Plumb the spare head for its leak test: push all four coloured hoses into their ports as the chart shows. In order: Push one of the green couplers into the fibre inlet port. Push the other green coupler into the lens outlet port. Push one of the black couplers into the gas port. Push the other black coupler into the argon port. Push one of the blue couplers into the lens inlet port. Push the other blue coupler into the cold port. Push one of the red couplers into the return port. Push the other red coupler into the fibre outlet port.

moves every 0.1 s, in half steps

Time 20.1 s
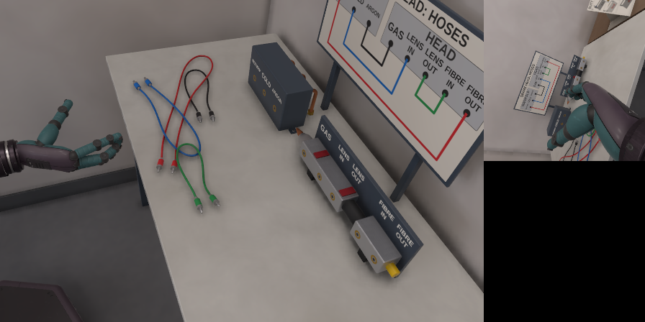C547 R440636394551487585584526453096t515488623i521606624m504606625r487607622l472604602e366555373

R498500499
B503501498
B512502492
R502500501 B524504483
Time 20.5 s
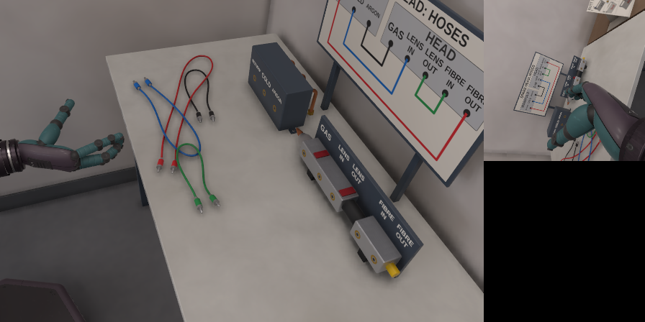C547 R442636394553487584584526452096t515488623i521606624m504606625r487607622l472604602e367555375

B536506475
B546507468
B553508463
B559509458
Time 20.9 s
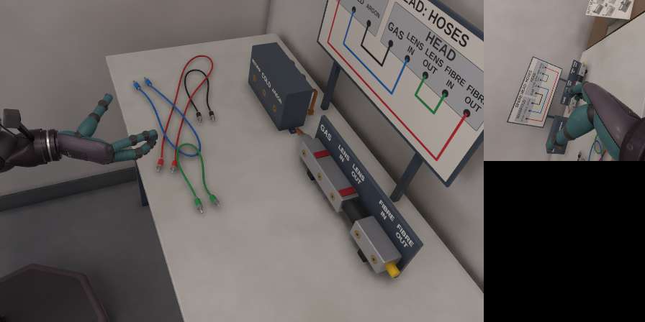C547 R459636400561487578578526444096t515488623i521606624m504606625r487607622l472604602e381555386

B562510456
B563509455
B562509456
B559509458
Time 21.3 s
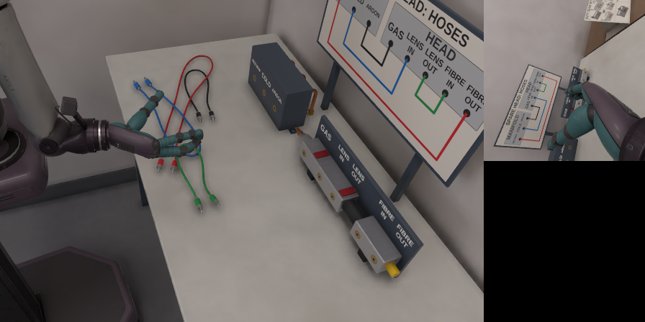C547 R482636403571487569570526433096t515488623i521606624m504606625r487607622l472604602e403555400

B554508462
B546507468
B536506475
B524504482
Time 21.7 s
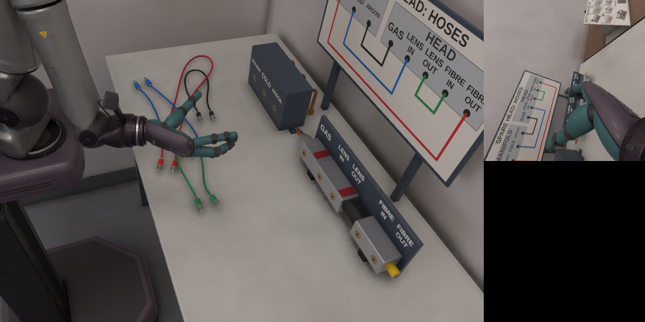C547 R498636404577487563564526427096t515488623i521606624m504606625r487607622l472604602e420555409

B513502490
hold
hold
hold
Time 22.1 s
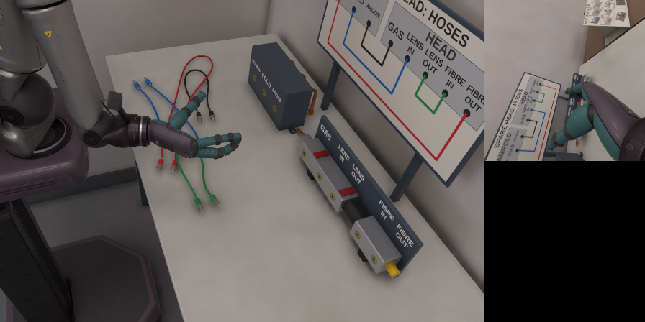C547 R499636403578487562563526427096t515488623i521606624m504606625r487607622l472604602e423555410

hold
hold
hold
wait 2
Ri499500500m500493500r500499500
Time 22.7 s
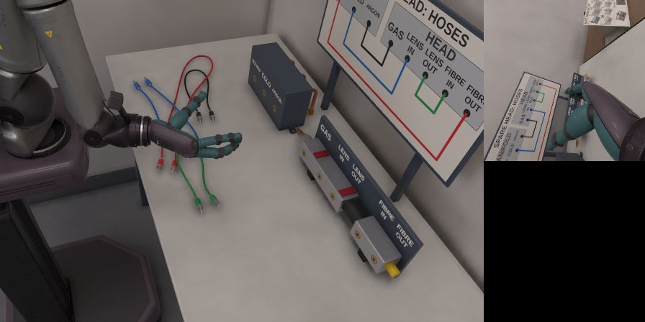C547 R500636404578487562563526427096t515488623i521606624m504606625r487607622l472604602e423555410

Ri497500500m500467494r500480501l501492504
Ri495500500m501445473r501448487l503463506
Rm502451457r502438457l507439486
Ri497500500m502474462r502460448l506448460
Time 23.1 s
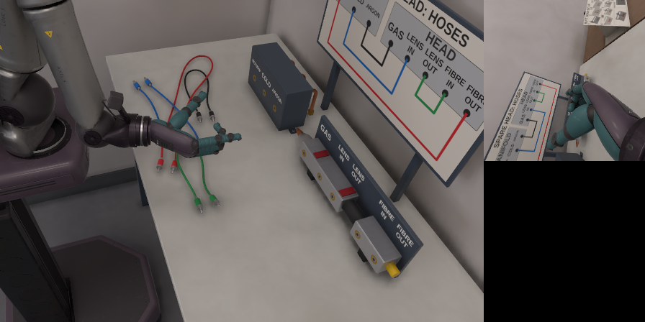C547 R500636404578487562563526427075t515488623i517604624m505551598r489552605l475563606e423555410

Rm501493480r502488463l504475456
Rm500498493r501499488l500497472
Rm500500495r500500498l500500492
Rm500500496r500500498l501500498
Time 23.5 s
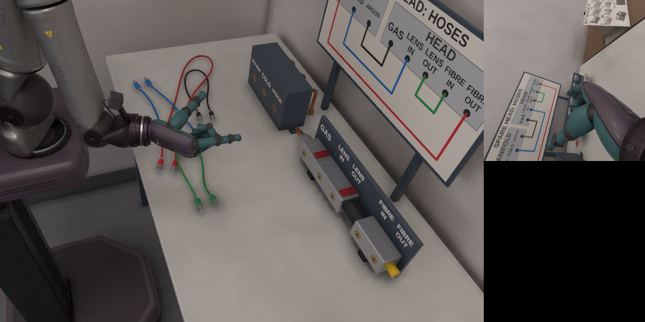C547 R500636404578487562563526427072t515488623i515605624m506544577r490540570l479538562e423555410

R500498498r500500498l501500498
R505498494498502498500r500500498l500501498
R511494491498506496500r500500498
R518492486497508494500
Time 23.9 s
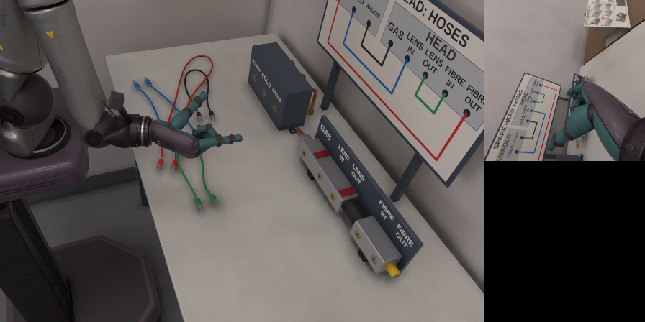C547 R501636403578487561562525426072t515488623i515605624m506544575r490540567l479539560e424555410

R524490483497512494500
R531488477495514491500
R537484474495518489500e525508497
R540484470493522487500e529510495
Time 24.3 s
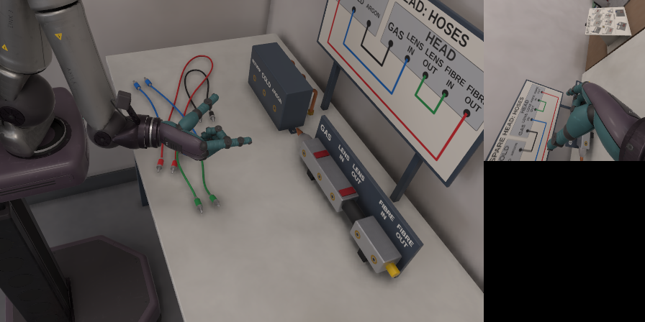C547 R506633399582484555557520420072t515488623i515605624m506544575r490540566l479539560e427556410

R544484467494526485500e533512496
R544486465494530485500e536514498
R546488463495534487500e540514499
R544490463497538488500e542516499
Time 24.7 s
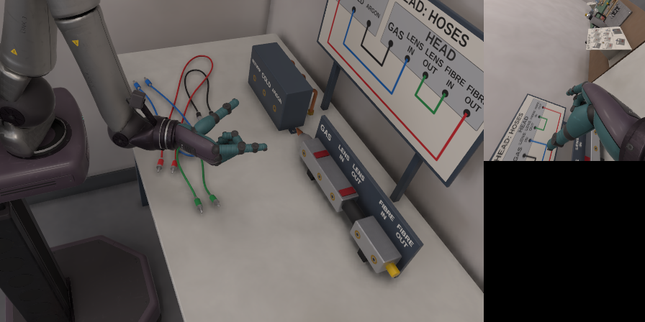C547 R515631393589479541544512411072t515488623i515605624m506544575r490540566l479539560e433558410

R543496463499540490500e544518501
R540504464501544492500e546522501
R534512466503546494500e548524501
R528522469504550498500e550528502
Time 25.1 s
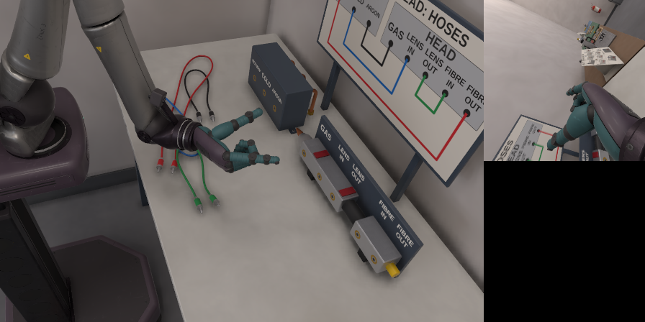C547 R523631386595474517520510403072t515488623i515605624m506544575r490540566l479539560e441562410

R519534474508552503500e550530502
R510546479511554507500e550532502
R502558486515554512500e550534502
R493570495518556518500e548534503
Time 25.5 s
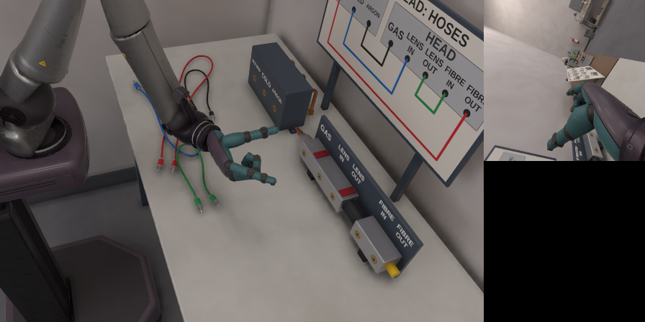C547 R525638380596477485488516402072t515488623i515605624m506544575r490540566l479539560e450567410

R481580506522554523500e548536503
R472590517525554527500e546536505
R463594526526552533500e544538505
R455598539530550538500e542538505
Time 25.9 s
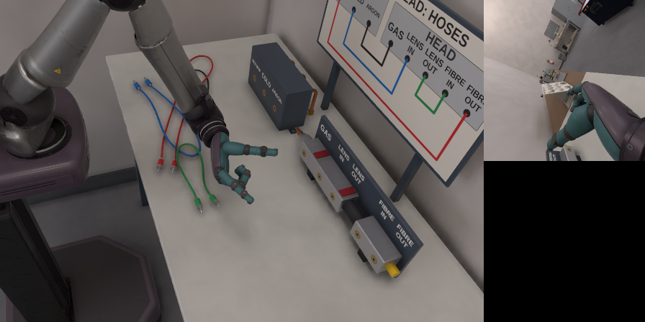C547 R521654381588496452454523414072t515488623i515605624m506544575r490540566l479539560e458574411

R448598550532546540500e540538505
R443596562533542542500e538538504
R438590569533538544500
R435582575533536544500
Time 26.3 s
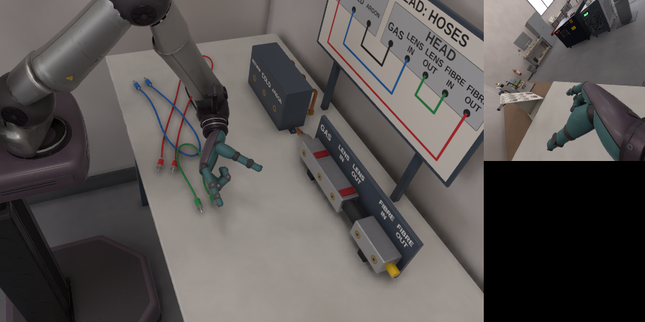C547 R511673391569528434428523434072t515488623i515605624m506544575r490540566l479539560e465580412

R435574579533532542500
R437564579534528540500
R441552578532526538500
R445542574528522535500
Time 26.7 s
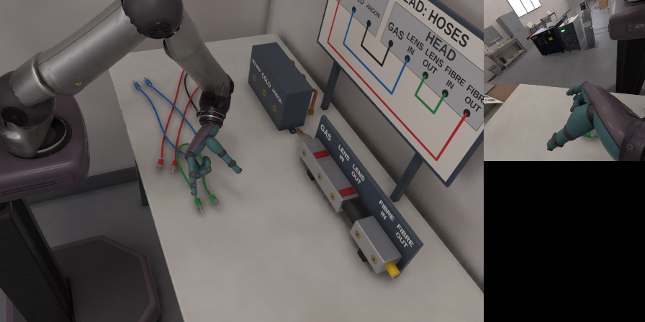C547 R499686405546556431413513452072t515488623i515605624m506544575r490540566l479539560e470586413

R452534569527518531500
R457526560523514527500e513518506
R464518548520512522500e511514505
R474512535514508518500e509512505
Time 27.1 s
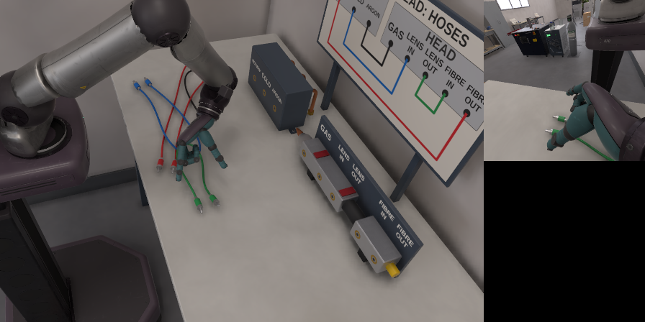C547 R490692417528572437407503462072t515488623i515605624m506544575r490540566l479539560e473589413

R483508524509506511500
R490504513
R496500504502502502500
hold
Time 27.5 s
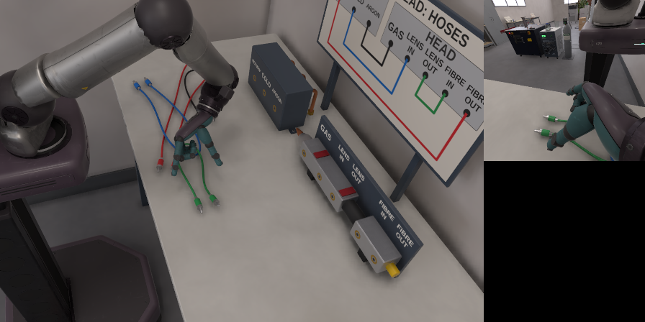C547 R488693420523576439406500465072t515488623i515605624m506544575r490540566l479539560e473590414

hold
hold
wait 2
R496498498
hold
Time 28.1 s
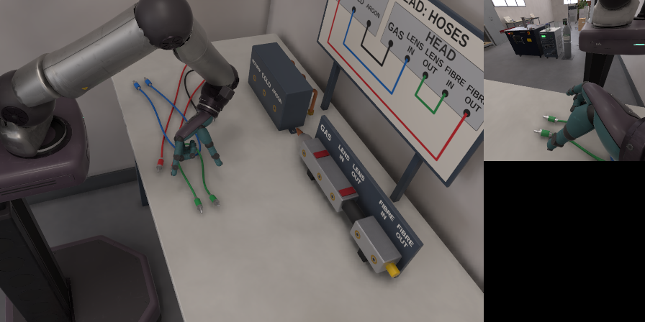C547 R488693420522576439406500465072t515488623i515605624m506544575r490540566l479539560e473590413

hold
hold
R501518492t500506501i500489501
R504538486t500512501i500484500
R504556480t500513501i500485496
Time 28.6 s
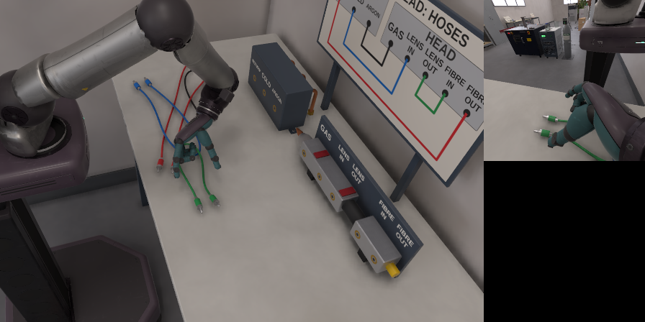C547 R488696419522576439406500465060t515494624i515594625m506544575r490540566l479539560e475592413

R504564478t500511497i500486485
R504560478502500498500t500511491i501488484
R504548482t500513483i501490489
R501530488i501490496
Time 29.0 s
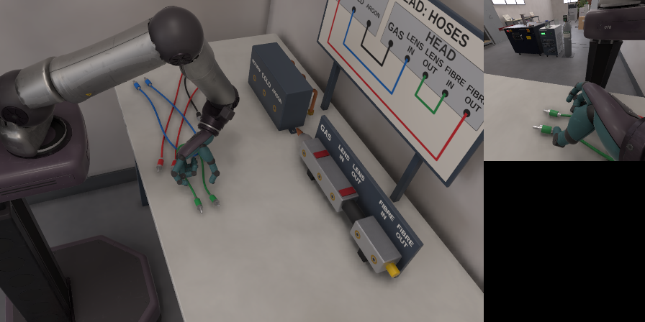C547 R489706416523576439406500465034t516511615i516576608m506544575r490540566l479539560e478599413

Rt501511491i501494499
Rt501510497i500495500
Rt500504500i500498500
Rt500504499i501492498m500500498r500501498l500500498
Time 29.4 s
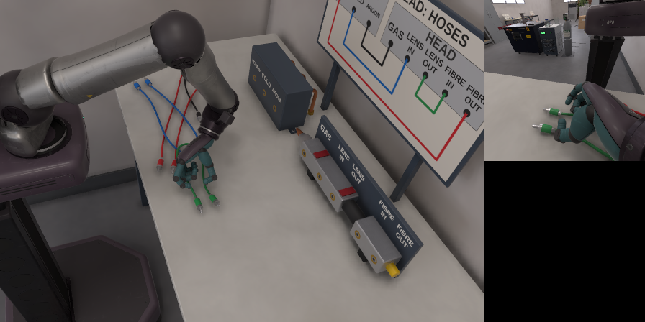C547 R489708415523576439406500465019t516523607i517569608m506544574r490540566l479539560e479600413

Rt500501500i500498500m501500500r500501500l500500499
Rt501503499m500500501
R498498498500500502500i500499500m500500501
R497500494501500508500t501502500i500501500l500500501
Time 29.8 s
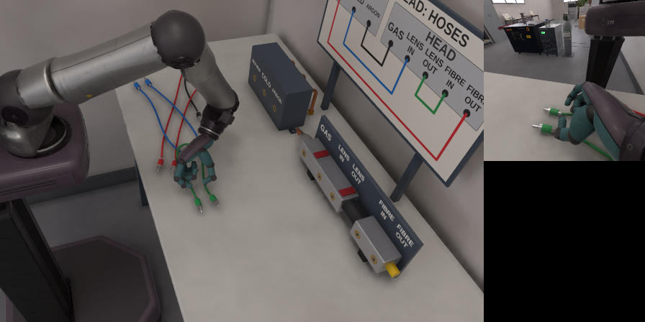C547 R489708415523576439406500465015t517525606i517566608m506544574r490541566l478539559e479600413

R496500485502500516500
R493502477507500527500
R489506469510498535500
R488516462514498538500
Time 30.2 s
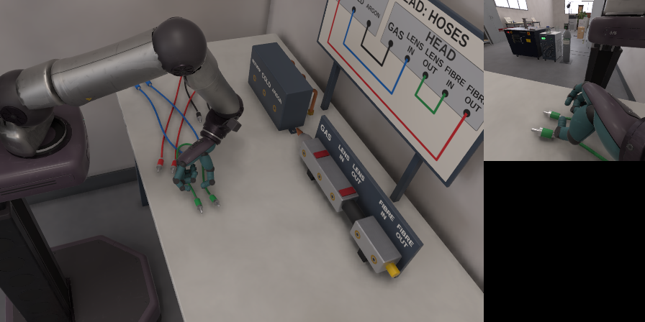C547 R488709412512581442407488465014t517526606i517567608m506544574r490541566l478539560e480602410

R492524461514498534500
R501532472515498512500
R512532487513498489500
R512526497513498475500
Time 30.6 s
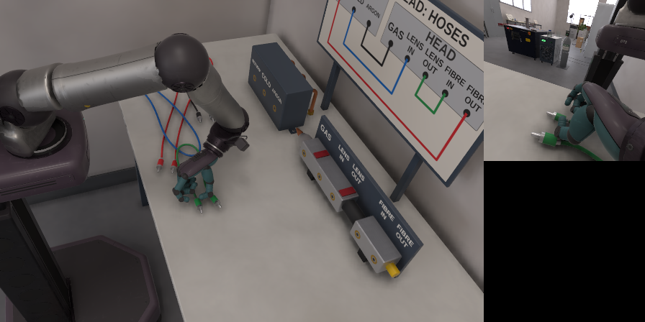C547 R488714407504586449409481462014t518527606i517567608m506544574r490541566l478539560e481606404

R508516503511500471500
R504508502511500475500
R502504500508500481500
hold
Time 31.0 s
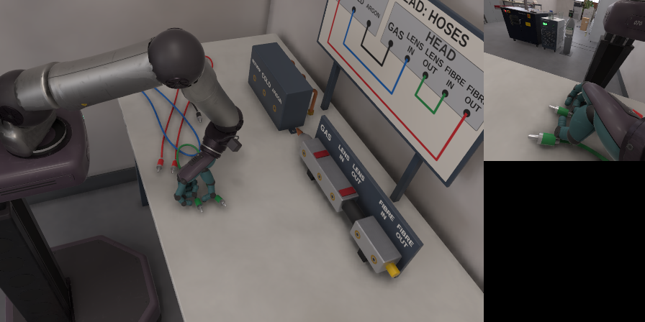C547 R490717408517588455408498461014t518527606i517567608m506544574r490541566l478539560e479602402

hold
hold
hold
hold
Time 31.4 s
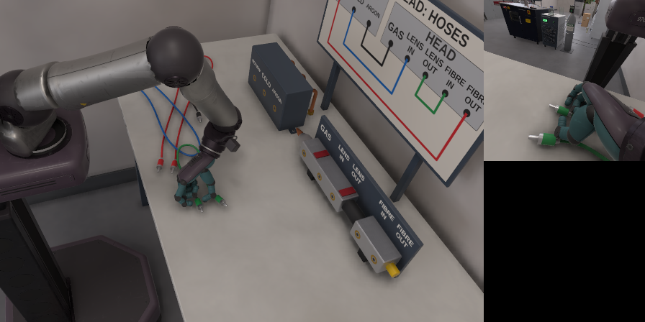C547 R490717408519588456408500461014t518527606i517567608m506544574r490541566l478539560e479601402

hold
R498500500
R498504500
R498508500
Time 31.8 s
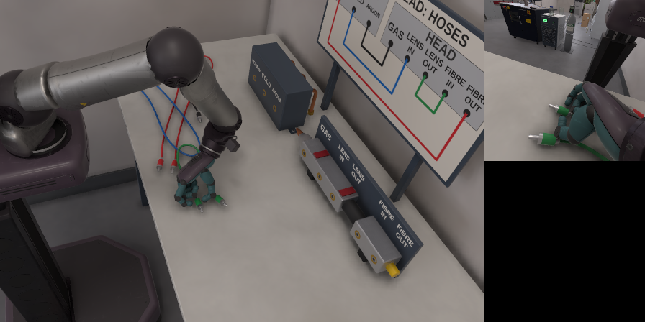C547 R490717408518588456408500461014t518527606i517567608m506544574r490541566l478539560e479602402

R498508500
R498508500
R498508498
R498498500t499499500
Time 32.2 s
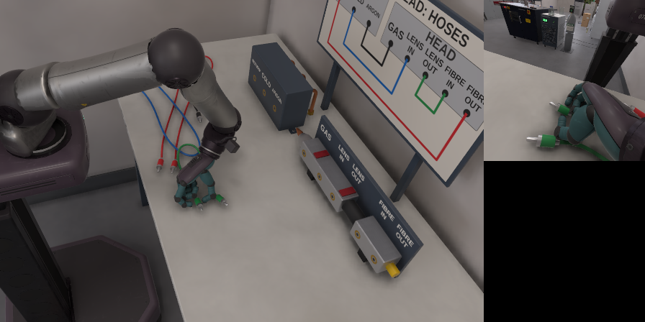C547 R490718408519588456408500461014t518527606i518567607m506544574r490541566l478539560e480602402

R498498498r500499500
hold
Rt499500501
Rt499500501
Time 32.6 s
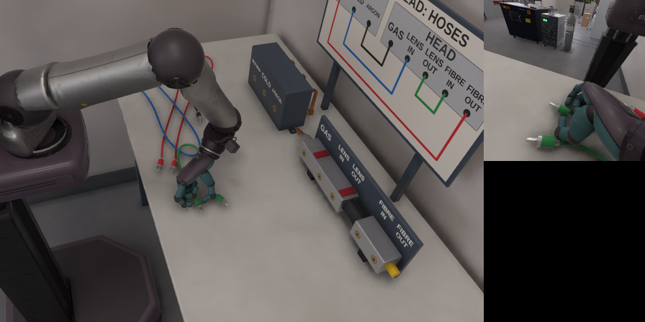C547 R490718408519588456408500461015t517526606i517567608m506544574r490540566l478539560e479602402

hold
hold
hold
hold
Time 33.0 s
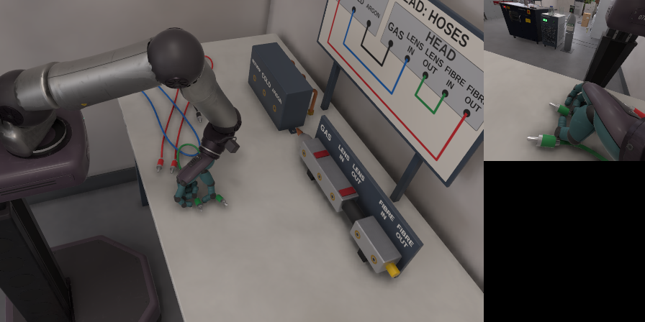C547 R490718408519588456408500461014t517526607i517567608m506544574r490540566l478539560e479602402

hold
hold
hold
hold
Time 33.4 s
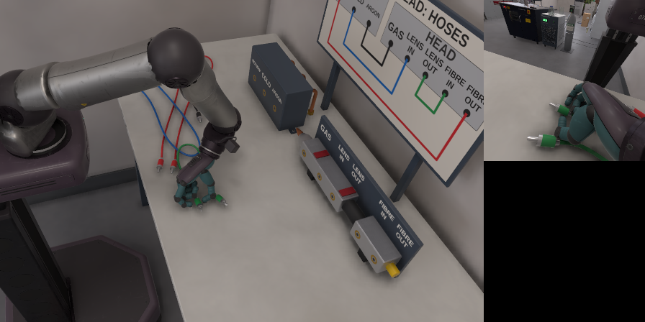C547 R490718408519588456408500461014t517526607i517567608m506544574r490540566l478539560e479602402

hold
Rt500505500i500495500
R500502498
Ri500495500
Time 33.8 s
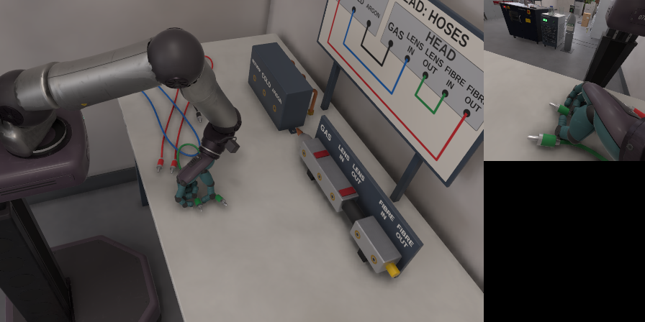C547 R490718408519588456408500461009t517529606i518564608m506543574r490540566l478539560e479602402

Rt500502500i501495500
R498502498i501495500
Rt500502500i501495500
Rt500501499i500497499
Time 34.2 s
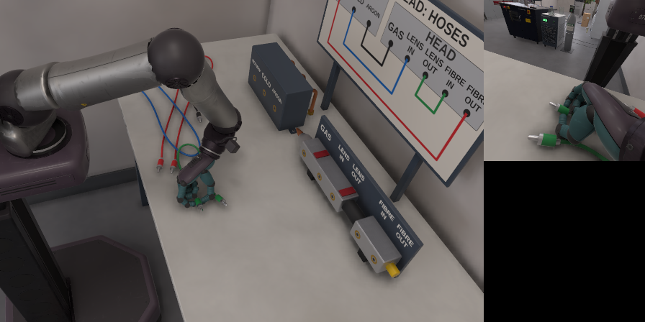C547 R490718408519588456408500461006t518531606i519559608m506543574r490540566l478539560e479602402

Rt500508497i501492496m500500497r500501498l501500498
Rt501514493i502487492r500500497
R500502500t501515493i503486492m500500497r500500497l501501497
Rm500500497r500500497
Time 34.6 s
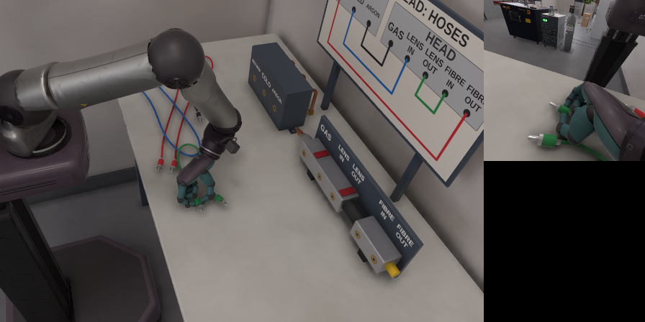C547 R490718408518588456408500461003t518533605i518558607m506544571r490540564l479539557e480602402

Rm500500497r500500497l501500497
R498500500m500500497r500500497l500500498
R498496500m500500497r500500497l500500498
R498488500t501514493i503486492m500500497r500500497l500500498
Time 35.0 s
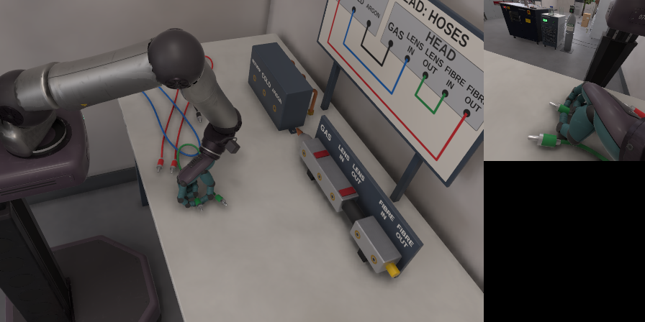C547 R490718408518588456408500461002t518534606i518558607m506544567r490540560l479540554e479602402

R500476496t501512494i502487493m500500497l500501498
R501468494t501507497i502491496m500500497r500501498l500501498
R499476494t501506498i498492497l500501498
R498486498i495493497m500501498
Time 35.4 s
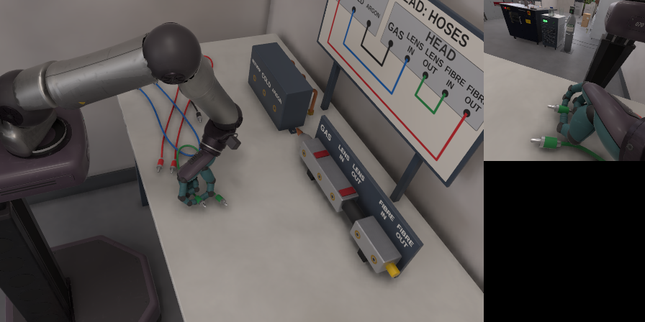C547 R490714407519588456408500461003t517534606i521558608m507544564r491541557l479541552e478599401

Rr499501499l500501499
hold
hold
Rr500502499
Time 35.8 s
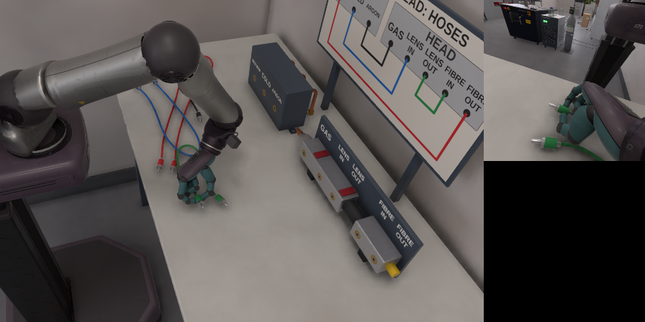C547 R490713407518588456408500461004t517533607i519559609m506545563r490541556l478542551e477598401

hold
R498486498500498498500t501508496i501490495
R498460498498492498500
R504440496494482497500t501509496
